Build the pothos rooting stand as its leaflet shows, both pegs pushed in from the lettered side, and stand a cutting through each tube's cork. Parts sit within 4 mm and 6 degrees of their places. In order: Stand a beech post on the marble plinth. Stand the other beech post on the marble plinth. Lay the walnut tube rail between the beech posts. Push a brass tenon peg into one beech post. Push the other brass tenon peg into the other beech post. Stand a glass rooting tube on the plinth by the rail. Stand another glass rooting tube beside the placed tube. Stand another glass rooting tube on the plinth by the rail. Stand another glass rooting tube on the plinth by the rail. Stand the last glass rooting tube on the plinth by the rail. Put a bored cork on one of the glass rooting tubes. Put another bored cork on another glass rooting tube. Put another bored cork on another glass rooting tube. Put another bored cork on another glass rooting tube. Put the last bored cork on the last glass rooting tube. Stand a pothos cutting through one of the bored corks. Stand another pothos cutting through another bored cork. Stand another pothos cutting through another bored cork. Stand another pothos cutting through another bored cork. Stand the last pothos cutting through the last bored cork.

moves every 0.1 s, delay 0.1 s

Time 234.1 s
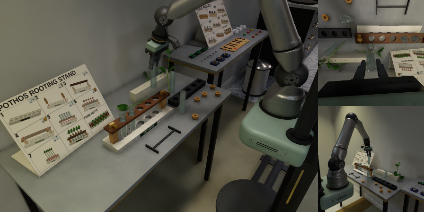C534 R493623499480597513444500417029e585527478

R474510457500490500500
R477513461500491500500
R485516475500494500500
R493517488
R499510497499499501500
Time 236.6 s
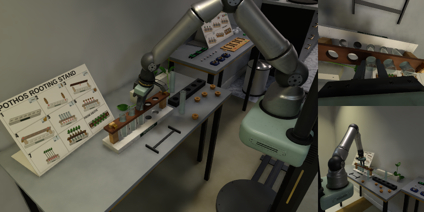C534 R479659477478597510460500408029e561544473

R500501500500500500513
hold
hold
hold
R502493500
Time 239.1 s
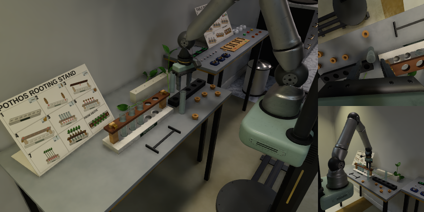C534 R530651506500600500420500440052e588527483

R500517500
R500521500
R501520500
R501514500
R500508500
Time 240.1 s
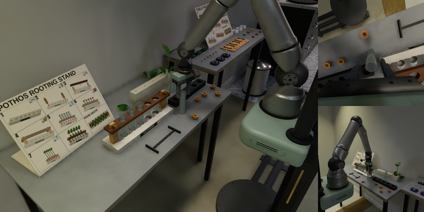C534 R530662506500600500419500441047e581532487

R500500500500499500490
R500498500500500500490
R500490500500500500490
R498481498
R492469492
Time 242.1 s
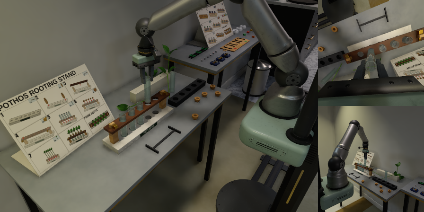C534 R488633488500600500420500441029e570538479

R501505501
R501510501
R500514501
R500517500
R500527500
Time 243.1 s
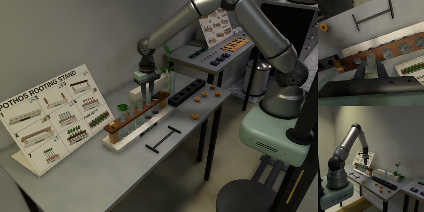C534 R488654488500600500420500441029e562545480

R501512500
R500510500
R500506500
R500502500
hold
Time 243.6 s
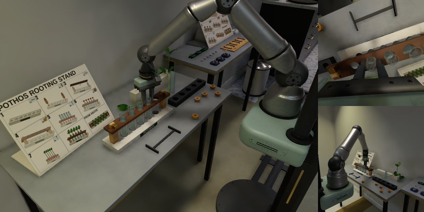C534 R488660488500600500420500441029e560547481

hold
R500501500500500500513
hold
hold
hold
R500493500
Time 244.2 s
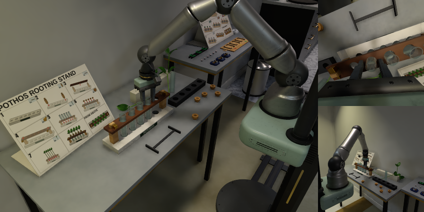C534 R488660488500600500420500441042e560547481

R500482500
R502474504
R505471510
R511474522500500500510
R518481535
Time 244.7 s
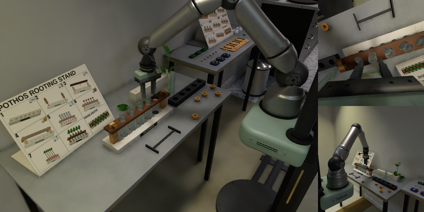C534 R489650490500600500420500441042e565543481

R522488544
R523494547
R522499547
R522502547
R522504547
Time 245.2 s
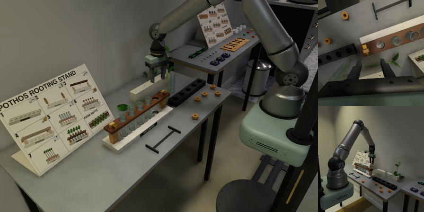C534 R501644513500600500420500441052e574538490

R522505547
R521507547
R521507548
R521508547
R520508546e508509524
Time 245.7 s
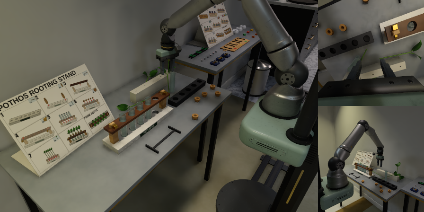C534 R513647540500600500420500440052e578539501

R516508538e506509522
R512508527
R506505515
R502502506
R500500501
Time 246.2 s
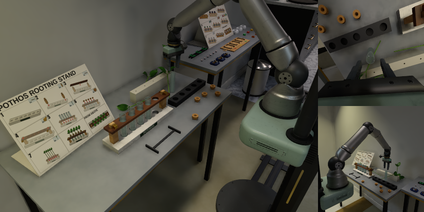C534 R521651558500600499420500440052e581544511

hold
hold
R500507500
R499515500
R499521500
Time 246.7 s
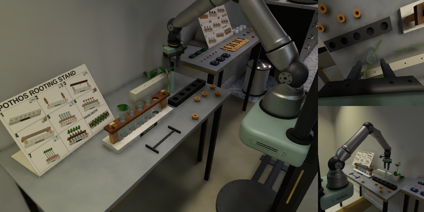C534 R521652558500600500420500440052e581544511

R500522500
R500517500
R500511500
R500505500
hold
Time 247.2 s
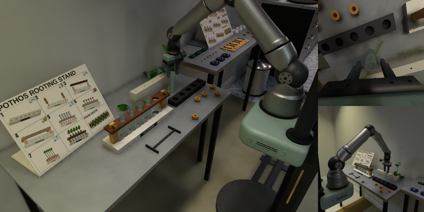C534 R521662558500600500420500441052e578549514

hold
R500500500500501500460
R500500500500501500460
R500500500500500500460
R500500500500500500490
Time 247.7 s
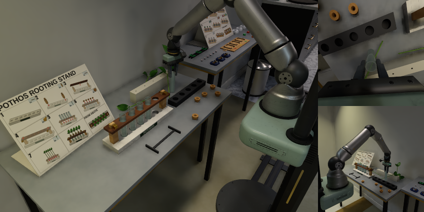C534 R521662558500600500419500441029e577549514

R500498500500500500490
R500491500500500500490
R500482499
R499474496500499500500
R496470491500497500500
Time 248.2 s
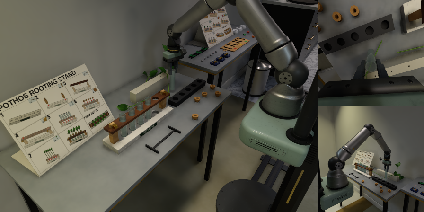C534 R521657558500600500419500441029e579547513

R491469480500494500500
R488469469500491500500
R485469462500489499500
R484470461500489499500
R484473460500489500500
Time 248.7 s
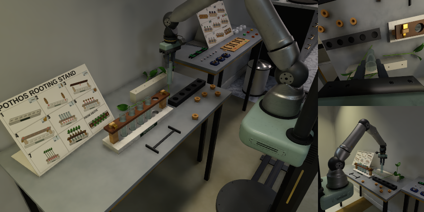C534 R514639543500600500429500429029e582538503

R484475458500489500500
R483477457500490500500
R482480456499490500500
R482485454499489500500
R481492454500489500500
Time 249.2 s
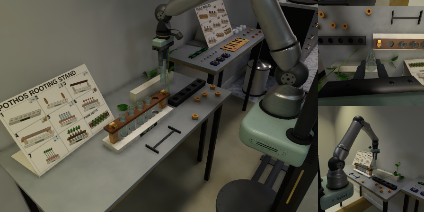C534 R505627519500600500445500416029e583532492

R482503456500489500500
R484513460500490500500
R489517473500494500500
R494517486
R498511495
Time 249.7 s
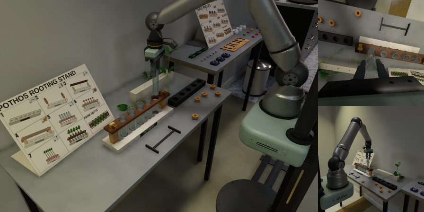C534 R497631499500600500460501408029e578534486

hold
hold
hold
R500505501
R501510501
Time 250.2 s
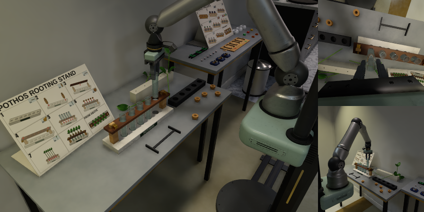C534 R496633498500600500460500409029e576534486

R500514500
R500517500
R500527500
R500534500
R500534500e488513508
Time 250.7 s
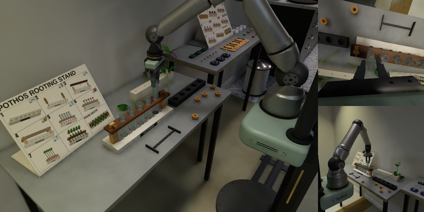C534 R497645498501600500460500409029e573537487

R500529500
R501522500
R500515500
R500512500
R500511500
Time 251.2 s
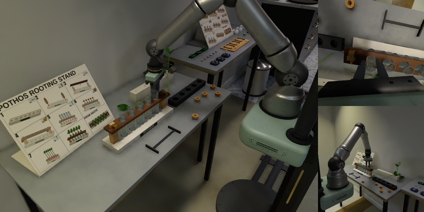C534 R496658498500600500460500409029e567543490

R500506500
hold
hold
R500501500500500500513
hold
hold
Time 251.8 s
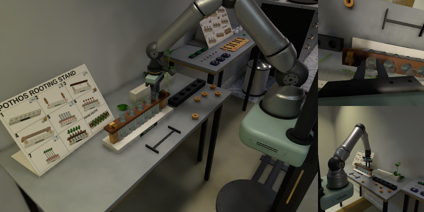C534 R496660498500600500460500409040e566544490

hold
R500494500
R500483500
R503475502
R509475505500501500500
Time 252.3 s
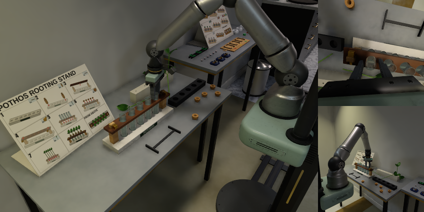C534 R496657498500600500460500409042e568543490

R519482510500502500512
R532491517500504500500
R540501523500505500500
R542509525500505500500
R542514524500505499500
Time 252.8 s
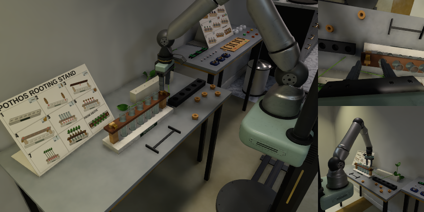C534 R510649506500600500455500411054e579534490

R541516524499505499500
R540518524500505500500
R539521524500505500500
R538523523500505500500
R537524524500505500500
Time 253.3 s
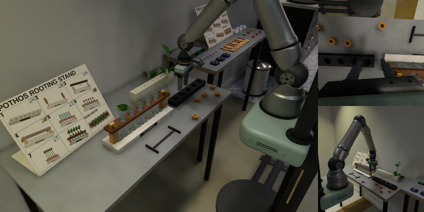C534 R533659519500600500446500416054e587532496

R536525522500505500500
R533526521500505500500
R526524517500504499500
R517520511500503499500
R509513506
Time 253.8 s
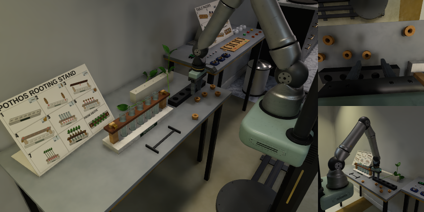C534 R551673531500600500439500421054e589536506

R503505503
hold
hold
R500511499
R500521499501500501500
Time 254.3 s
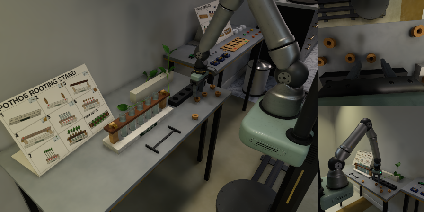C534 R554676532500600500438500422054e588538508

R499521500
R500516500500500500500
R500509500
hold
hold
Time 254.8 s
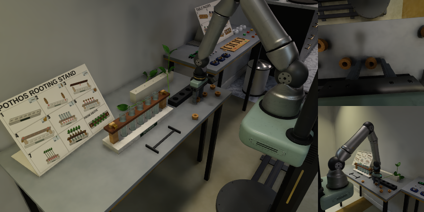C534 R554686532500600500438500422054e583543512

R500500500500500500460
R500500500500500500460
R500500500500500500460
hold
R500499500
R500492499
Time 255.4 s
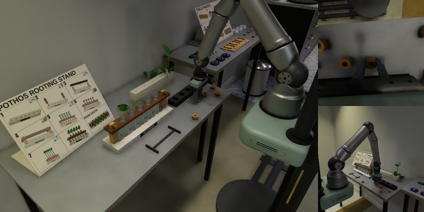C534 R554686532500600500438500422031e582543512

R499484498
R492477490500499500500
R483473481500497500500
R476472474500495500500
R472473471500494500500
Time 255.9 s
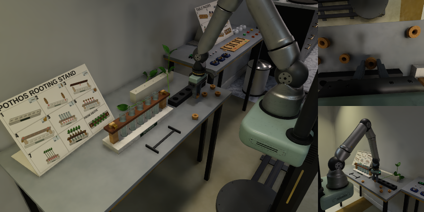C534 R550676527500600500439500421031e586537505

R468475469500493500500
R467477468500493500500
R466480468499494500500e496496485
R465481469499494500500e494498488
R464482469500493500500e491500487
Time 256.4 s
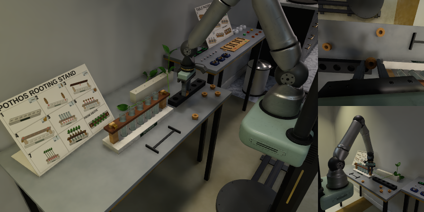C534 R532662510500600500450500414031e585532492

R464483468500493500500
R464485468500494500500
R463486469500494500500
R462486468500494500500
R462488469500494500500
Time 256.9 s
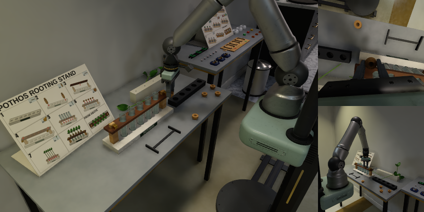C534 R512653493500600500461500408031e578533485

R461489469500494500500
R460491469500493500500
R460492469500493501500
R460494469500494501500
R459496470500494500500
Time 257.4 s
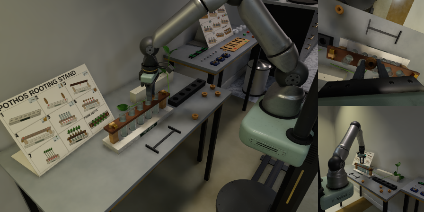C534 R489647475500600500473500404031e566541479

R458498470500493500500
R460502472500494501500
R463505475500495501500
R471509482
R482510489
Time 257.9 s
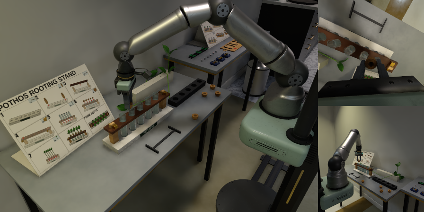C534 R467647460500600501484501401031e551556472

R492506496
hold
hold
hold
R499505500
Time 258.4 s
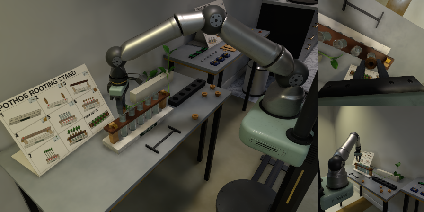C534 R462649457500600501484501401031e547562469

R499510500
R500512499
R501511500
R500507500
hold
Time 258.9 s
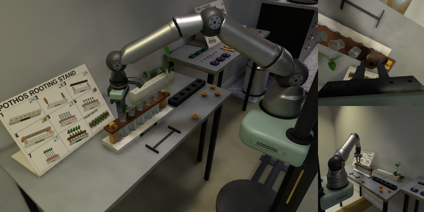C534 R462654457500600501484501401031e546564469

hold
R500501500500499500512
hold
hold
hold
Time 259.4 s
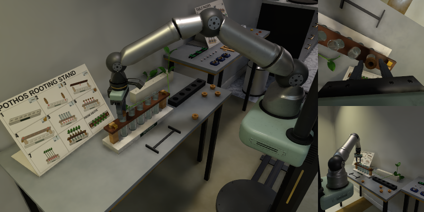C534 R462655457500600500485500401043e546564469

R500498500
R500488500
R503479501
R514482506500501500500
R527490512500503500511
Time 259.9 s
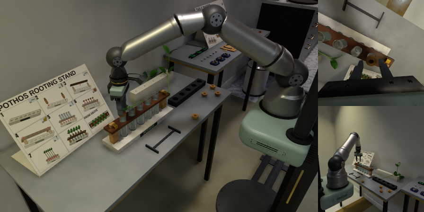C534 R463649457500600500485500401043e547562470

R539498518500504500500
R546504521500504500500
R549507522500504500500e529471516
R549509521500504499500e528475514
R548512521499504499500
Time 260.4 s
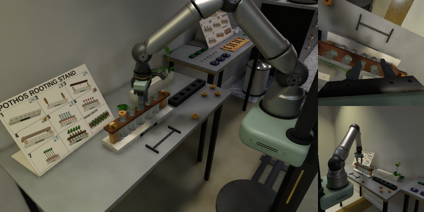C534 R487650468499600501478500403054e562544476

R548513521499504499500
R548514522500504499500
R548515521500504500500
R547517520500504500500
R547518521500505499500
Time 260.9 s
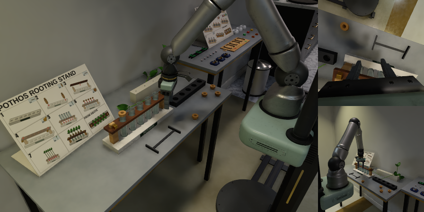C534 R514658479499600500470500405054e575534481

R546520521500505499500
R545521520500504500500
R543524519500504500500
R538525517500504499500
R528523513500503499500
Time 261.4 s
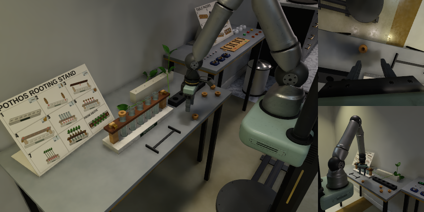C534 R539670490500600500462500408054e581531485

R517518507
R507510503
R502503501
hold
hold
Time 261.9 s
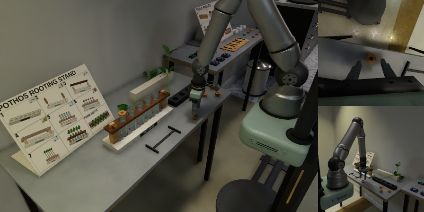C534 R546677493500600500460500408054e579534488

R499510500
R499520500
R499521500
R500516500
R501508500
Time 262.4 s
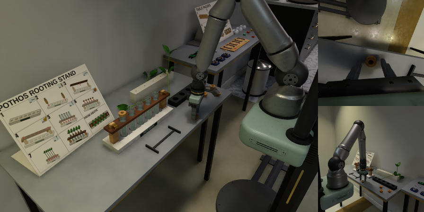C534 R545684493500600500460500408054e573538489

hold
R500500500
R499500500501500501460
R500500500501500500460
R501500499500500500460
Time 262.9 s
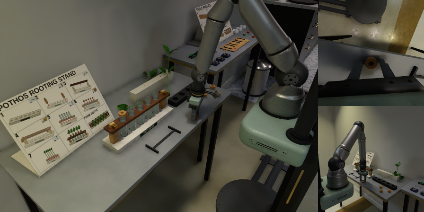C534 R545685493500600500460500408034e570540489

R500500500500500500490
R500499500500500500490
R499492500500500500490
R498483500
R490474497500498500500
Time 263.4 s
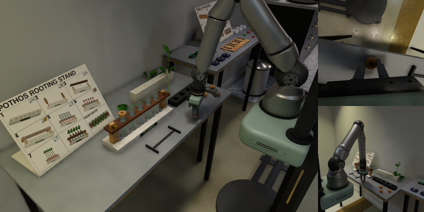C534 R545683493500600500460500408030e572539488

R479468494500495500500
R471467491500493500500
R466469489499492500500
R462471487499491500500
R460473487500491500500
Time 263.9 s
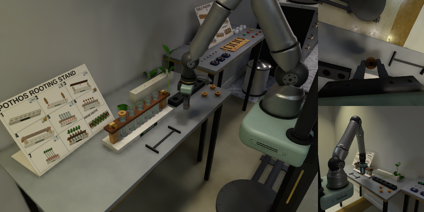C534 R531666488500600500471500404030e581532485

R459476486500492500500
R459478485500492500500
R458480486500492500500
R456481485500491500500
R456484484500491500500
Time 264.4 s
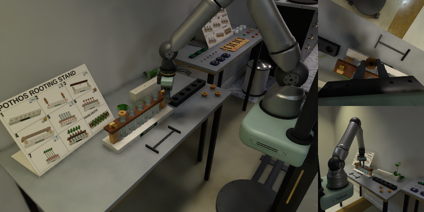C534 R507652481500600500487500401030e576534483

R456487484500492501500
R455489484500492501500e476520500
R454492483500491500500
R456497484500492500500
R459502484500492501500
